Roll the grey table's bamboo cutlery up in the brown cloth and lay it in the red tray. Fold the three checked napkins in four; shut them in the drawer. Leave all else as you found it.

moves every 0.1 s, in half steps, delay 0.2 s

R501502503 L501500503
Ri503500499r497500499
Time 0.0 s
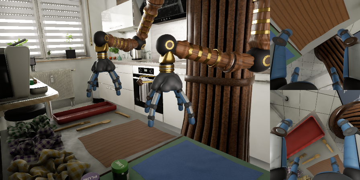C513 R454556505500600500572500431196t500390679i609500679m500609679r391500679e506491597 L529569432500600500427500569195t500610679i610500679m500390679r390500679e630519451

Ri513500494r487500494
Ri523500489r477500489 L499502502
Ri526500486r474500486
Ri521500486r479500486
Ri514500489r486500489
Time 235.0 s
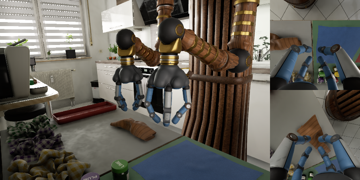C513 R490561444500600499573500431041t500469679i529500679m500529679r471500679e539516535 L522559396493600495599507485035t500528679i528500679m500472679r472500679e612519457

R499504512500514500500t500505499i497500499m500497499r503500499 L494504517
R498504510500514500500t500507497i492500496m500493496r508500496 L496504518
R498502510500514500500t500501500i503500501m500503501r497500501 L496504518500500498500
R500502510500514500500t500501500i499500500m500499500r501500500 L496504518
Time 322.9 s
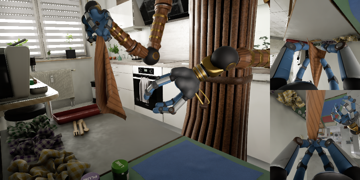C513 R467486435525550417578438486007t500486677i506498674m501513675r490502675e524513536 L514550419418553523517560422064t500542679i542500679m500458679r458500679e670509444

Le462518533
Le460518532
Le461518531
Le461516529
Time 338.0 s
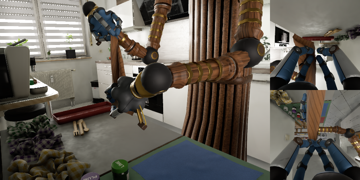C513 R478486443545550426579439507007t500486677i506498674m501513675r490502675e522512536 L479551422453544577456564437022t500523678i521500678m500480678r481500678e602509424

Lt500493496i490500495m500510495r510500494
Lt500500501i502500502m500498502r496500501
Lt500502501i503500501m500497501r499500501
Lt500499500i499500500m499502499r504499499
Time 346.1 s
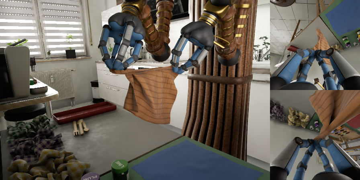C513 R484513384474579444541456420007t500486677i507498674m501512675r489501676e536507512 L538521422447584506552538424003t500511677i511498677m500489678r488503678e622516496

R504518493 L505494503498496498500
R501512496500504500500 L505496505500498498500
R500506500m499489494
hold
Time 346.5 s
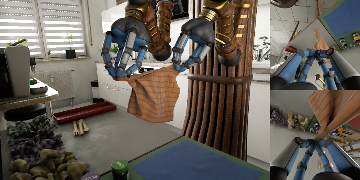C513 R486518382473581448536458417007t500486677i507498674m501512675r489501676e537506510 L539519421450586503557536426003t500511677i511498677m500489677r487503678e622517494

hold
hold
hold
hold
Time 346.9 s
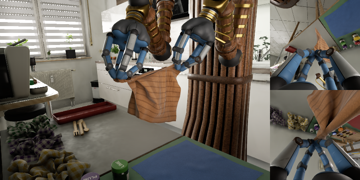C513 R486518381472581448535458416007t500486677i507498674m501512676r489501676e537506510 L540519421450587503557536426003t500511677i511498677m500489677r488503678e622517493

hold
hold
hold
hold
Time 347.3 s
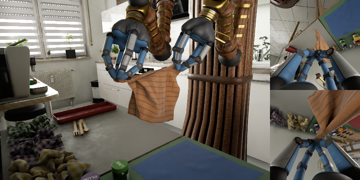C513 R486518381472581448535458416007t500486677i507498674m501512676r489501676e537506510 L540519421450587503557536426003t500511677i511498677m500489677r488503678e622517493

hold
hold
hold
hold
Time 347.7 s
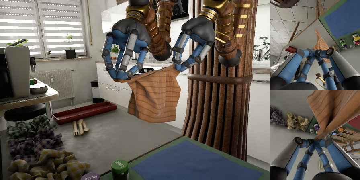C513 R486518381472581448535458416007t500486677i507498674m501512676r489501676e537506510 L540519421450587503557536426003t500511677i511498677m500489677r488503678e622517493

hold
hold
hold
hold
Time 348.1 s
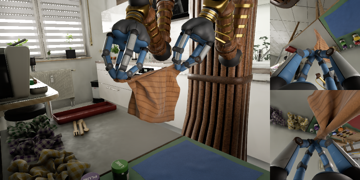C513 R486518381472581448535458416007t500486677i507498674m501512676r489501676e537506510 L540519421450587503557536426003t500511677i511498677m500489677r488503678e622517493

hold
Le504506472
Le513508466
Le514510462
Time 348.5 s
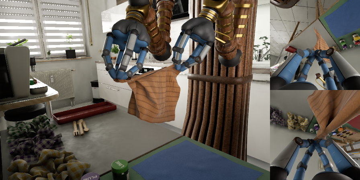C513 R486518381472581448535458416007t500486677i507498674m501512676r489501676e537506510 L540519421450587503557536426003t500511677i511498677m500489677r488503678e622517493

Le512510462
Le510508463
Le509506465
Le509506467
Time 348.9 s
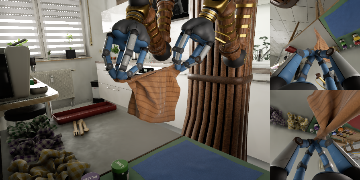C513 R486518381472581448535458416007t500486677i507498674m501512676r489501676e537506510 L540519421450587503557536426003t500511677i511498677m500489677r488503678e626518489

Le507506467
Le505508466
Le505506468
Le505506468
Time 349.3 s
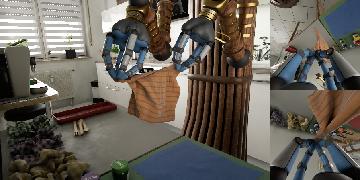C513 R486518381472581448535458416007t500486677i507498674m501512676r489501676e537505510 L540519421450587503557536426003t500511677i511498677m500489677r488503678e630518486

Le504506470
Le502504470
Le502504472
Le502504472
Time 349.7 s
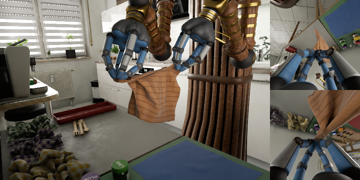C513 R486518381472581448535458416007t500486677i507498674m501512676r489501676e537506510 L540519421450587503557536426003t500511677i511498677m500489677r488503678e633519483

hold
Le500504473
hold
Le501504474
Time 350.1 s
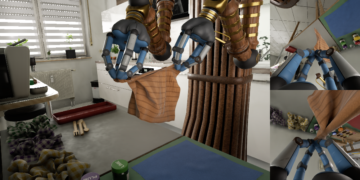C513 R486518381472581448535458416007t500486677i507498674m501512676r489501676e537505510 L540519421450587503557536426003t500511677i511498677m500489677r488503678e635519480

hold
Le500502473
hold
Le499504475
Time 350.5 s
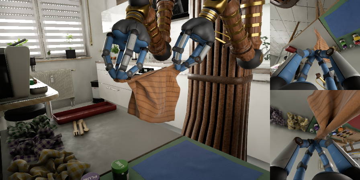C513 R486518381472581448535458416007t500486677i507498674m501512676r489501676e537505510 L540519421450587503557536426003t500511677i511498677m500489677r488503678e639519477

hold
Le499502475
hold
Le499502477
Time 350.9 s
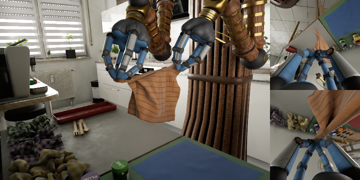C513 R486518381472581448535458416007t500486677i507498674m501512676r489501676e537506510 L540519421450587503557536426003t500511677i511498677m500489677r488503678e640519475

hold
Le499502477
Le501502474
R495500503502498502500 L500500508
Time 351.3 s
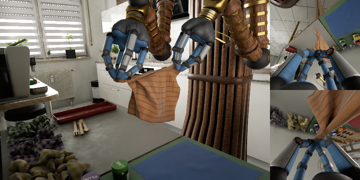C513 R486518381472581448535458416007t500486677i507498674m501512676r489501676e537505510 L540518421450587503557536426003t500511677i511498677m500489677r488503678e643519471

R494500507501496504500 L498500510e491502486
R491500512503492507500 L495500515e491502486
R488500516504486511500 L492500519
R486498519505482513500 L490498520498502502500
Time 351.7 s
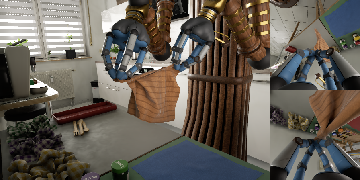C513 R486518382472581449538460416007t500486677i507498674m501512676r489501676e537505510 L539518422450587503557536426003t500511677i511498677m500489677r488503678e645519468

R483498523507480514500 L485498523
R482498525507480514500 L484498525500502500500
R484500525507480516500 L484498525
R484500525509478516500 L484500525500502500500
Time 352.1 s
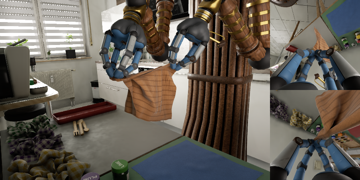C513 R482518387472581449554470422007t500486677i507498674m501512676r489501676e535507513 L535518426450587503556535425003t500511677i511498677m500489677r488503678e645519467

R484498525509478516500 L486500528500504500500
R482498525507478516500 L484500527
R482500525507478516500 L484500525
R482500527509478514500 L484498527500502502500
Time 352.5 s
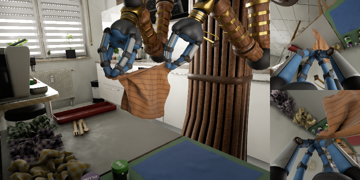C513 R480517391470581450568481429007t500486677i507499674m500512676r489501676e534508515 L532518430450587504556535425003t500511677i511498677m500489677r488503678e643519466

R484500525509478514500 L484498527
R482500525507478516500 L484500527498504500500
R482502525507478516500 L484502527
R482502527509478514500m500488493 L482502527500502500500
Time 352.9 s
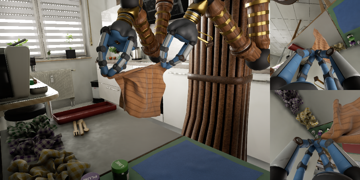C513 R476517396470581450580493441007t500486677i506499674m500512676r489501676e532509518 L529517435450586504555535424003t500511677i511498677m500489677r488503678e642519466

R484502527509478514500 L484500527502502502500
R484500527509478514500 L484500527
R482500527509478514500 L484502527500502502500
R480500526509478514500 L484502529500504502500
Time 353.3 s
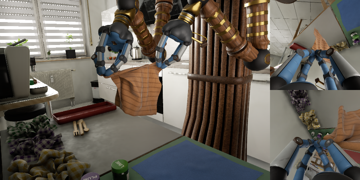C513 R472517402469581450590508457007t500486677i506499674m500512676r489501676e531510523 L524517440450586505554536424003t500511677i511498677m500489677r488503678e639520466

R480502526510480512500 L482502529
R482502527510478512500 L482500529500504502500
R482500527511478515500 L484500529
R482500527511478515500 L484502529
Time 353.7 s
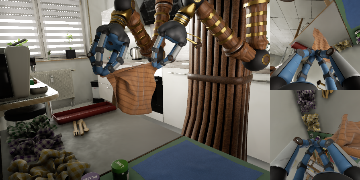C513 R469517406469582452594518471007t500486677i506499674m500512676r489501676e530511524 L521517445449586506552536423003t500511677i511498677m500489677r488503678e638520466

R482502527509478514500 L483502531500502502500
R482502527510478512500 L484502529500504502500
R482502529510478512500 L484500529
R482500527509478514500 L484500529502502502500
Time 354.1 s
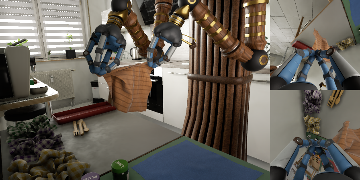C513 R465517411468582453595530488007t500486677i506499674m500512676r489501676e529512527 L517517450448585506551536422003t500511677i511498677m500489677r488503678e636520465

R482500527511478515500 L484502529502504502500
R482500525512478513500 L484502529500504502500
R482502527510478512500 L484502529500504502500
R482502527510476512500 L484502527500504502500
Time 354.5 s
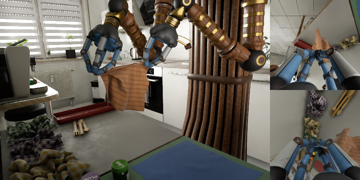C513 R461517416468583455592540507007t500486677i506499674m500512676r489502676e528512529 L513517455447585508549537421003t500511677i511498677m500489677r488503678e633520465

R482502527510476512500 L484502527500504502500
R482502527510478512500 L484504529500504502500
R482504525510478512500 L484504529500506502500
R482504525510478512500 L486504528
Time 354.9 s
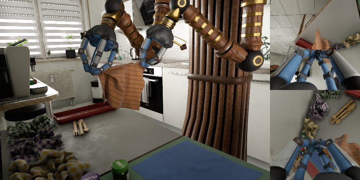C513 R457517422468584456584547528007t500486677i506499674m500512676r489502676e527513532 L509518461447584509546538420003t500511677i511498677m500489677r488503678e630520466

R482504525510476512500 L486504528502504502500
R482504527512476513500 L486504528502506502500
R482504527512478513500 L486504530
R482504525510480510500r513498492 L486504528500504502500
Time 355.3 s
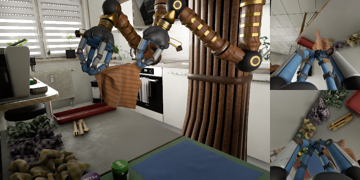C513 R453518427468584457574551543007t500486677i505499673m500513676r489502676e526513534 L506518465446583511544539419003t500511677i511498677m500489677r488503678e629520466

R486504519508480510500 L486504526500504502500
R488504516507484508500 L490504520
R491504512505488505500 L495504515500504500500
R494502509501492504500 L499502512
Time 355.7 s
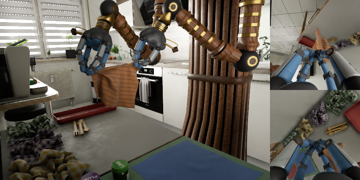C513 R450519431467585459563552558007t500486677i505499673m499513676r489502676e525513536 L502519470446583512542539418002t500511677i511498677m500489677r488503678e626520466

hold
R497500503
hold
hold
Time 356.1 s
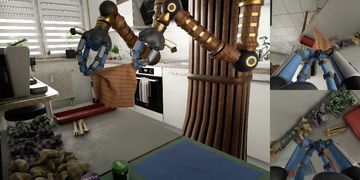C513 R450519432467585458560553560007t500486677i505499673m499512676r489502676e525513536 L501519471446583513541539417002t500511677i511498677m500489677r488503678e625520466

hold
hold
hold
hold
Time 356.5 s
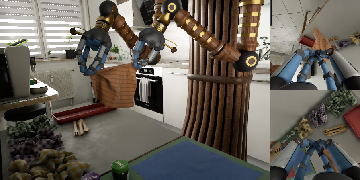C513 R450519432467585458560553560007t500486677i505499673m499512676r489502676e525513536 L501519471446583513541539417002t500511677i511498677m500489677r488503678e625520466

hold
hold
hold
hold
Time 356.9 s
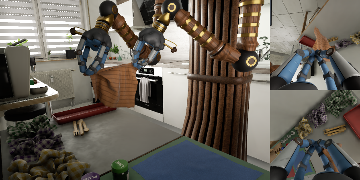C513 R450519432467585459560553560007t500486677i505499673m499512676r489502676e525513536 L501519471446583513541539417002t500511677i511498677m500489677r488503678e625520466

hold
hold
hold
hold
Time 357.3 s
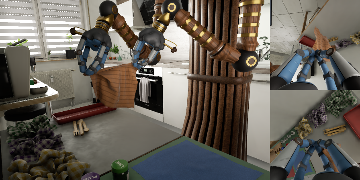C513 R450519432467585459560553560007t500486677i505499673m499512676r489502676e525513536 L501519471446583513541539417002t500511677i511498677m500489677r488503678e625520466

hold
hold
R499506504 L503508507
R501512504500500500500 L503514505
R505518503502500498500 L503520503500500498500
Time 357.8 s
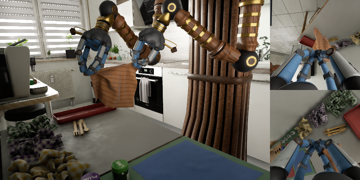C513 R450519432467585458560553560007t500486677i505499673m499512676r489502676e525513536 L501519471446583513541539417002t500511677i511498677m500489677r488503678e625520466

R508524502502500498500 L506526501499500496500
R509528498503498497500 L507528497
R511528494 L509528496498502498500
R515526489500496498500 L514528491499500496500
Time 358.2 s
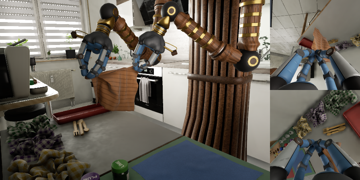C513 R451523432468586460561551561007t500486677i505499673m499512676r489502676e526514537 L502524470447584512542538417002t500511677i511498677m500489677r488503678e627520466

R515526485500496498500 L517526487
R516524481501496496500 L518524483500500498500
R517522479503494497500 L518524481498502498500
R515522479502494498500e493492476 L520524482498502498500
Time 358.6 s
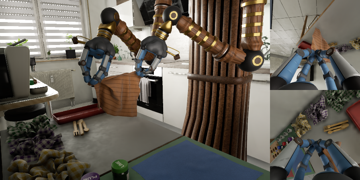C513 R454529429471587461561548563007t500486677i505499673m499512676r489502676e527514537 L505529467449585512542537417003t500511677i511498677m500489677r488503678e632520466

R514522481500496498500 L518524481499500496500
R516524483500496498500 L518524483
R514524483 L517524485498500498500
R514524483500498498500 L517526485498500498500
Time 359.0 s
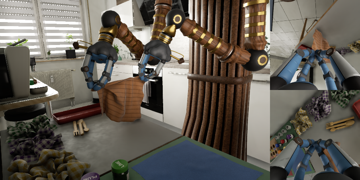C513 R458534424474589461560546566007t500486677i505499673m499512676r489502676e527513534 L509534462451587512543535417002t500511677i511498677m500489677r488503678e636520466

R514522483500496498500 L515526485
R514524483500496498500 L516526483498500498500
R514524483500498498500 L518524483499500496500
R514524483500498498500 L517524485
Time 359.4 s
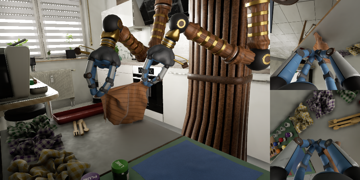C513 R461540419477589462559544568007t500486677i505499673m499512676r489502676e527513533 L512540458453587511544534417002t500511677i511498677m500489677r488503678e641519466

R514524483500498498500 L515526485498500498500
R514524483500496498500 L515526485
R514524483500496498500 L517526485498500498500
R514524483502498498500 L518526483
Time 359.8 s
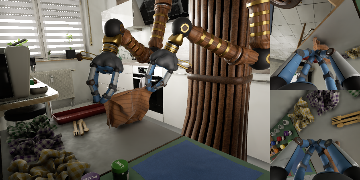C513 R464545415479590463559542569007t500486677i505499673m499512676r489502676e527513531 L516545453455589511545533417002t500511677i511498677m500489677r488503678e644519466

R512524482502498498500 L516526483498500498500
R512522482 L515526485499502496500
R514524483500496498500 L517524485
R514524484 L517524485498500498500
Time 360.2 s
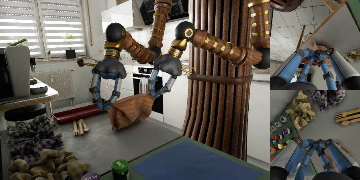C513 R468550410481591464558540571007t500486677i505499673m499512676r489502676e526512529 L519551449456589510545532417002t500511677i511498677m500489677r488503678e648518467

R514524484500498498500 L516526483498500498500
R514524483500498498500 L516526483
R514524481500498498500 L517524485498502498500
R514524483500498498500 L518526483499502496500
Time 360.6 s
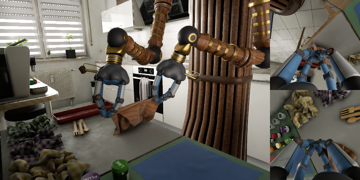C513 R471557405483592465557538573007t500486677i505499673m499512676r489502676e526510526 L523557444458590510545530416002t500511677i511498677m500489677r488503678e651518467

R514522483500498498500 L516526483499504496500
R514522483 L516524483
R514524483502500498500 L518524483498502498500
R514524483 L518524483498504498500e494502491
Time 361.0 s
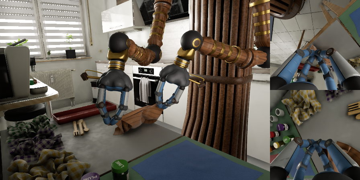C513 R474561401485593466557536574007t500486677i505499673m499512676r489502676e525509524 L526561440461591511544529415002t500511677i511498677m500489677r488503678e652517467

R514522483500498498500 L516524483498504498500
R514524483500498498500 L515526485498502498500
R514522483500498498500 L517526485499502496500
R516522483500498498500 L518524483499504496500
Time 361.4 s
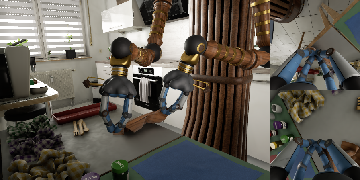C513 R478567397487594468558534574007t500486677i505499673m499513676r489502676e524508520 L529567435462592511543528414002t500511677i511498677m500489677r488503678e653517466

R516524483502498498500 L518524483498504498500
R514522483 L518526483498504498500
R514520483500500498500 L516524483
R514520484500500498500 L515522485498502498500
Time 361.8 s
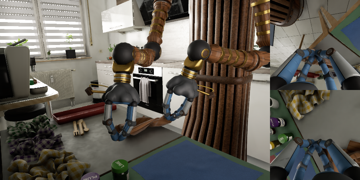C513 R481572392488595470557531576007t500486677i505499673m499513676r489502676e524506516 L533572431465593511542526413002t500511677i511498677m500489677r488503678e654517466

R511518486500498498500 L515520487498502498500
R508514491 L512514492498502498500
R505508497 L509510498
R502504498 L504506501
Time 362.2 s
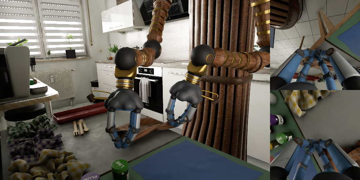C513 R484576388490595471558530576007t500486677i505499673m499513676r489502676e523503511 L536576427466593511541525412002t500511677i511498677m500489677r488503678e655517466

hold
hold
hold
hold
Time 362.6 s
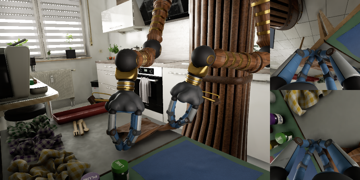C513 R485577387490595470558530576007t500486677i505499673m499513676r489502676e523503510 L536577426467594511541525412002t500511677i511498677m500489677r488503678e655517466

hold
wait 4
R500500502 L503502503
R502500500 L504504499
R503502497 L507504497
